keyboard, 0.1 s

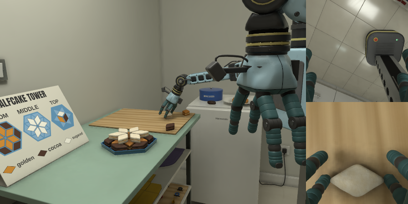R 64 375 1438, -43 88 21, 44 0 90, 75, tips 19 -45 131, 19 46 132, -19 46 131, -19 -46 131. L 168 148 374, 0 100 0, -12 0 99, 112, tips 19 66 131, 19 -66 131, -19 -66 131, -19 66 131. Base. Camera 419, -1 21 98, 100 4 0

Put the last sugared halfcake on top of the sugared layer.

R> a1 r1 s1 x4 index 0 1 0
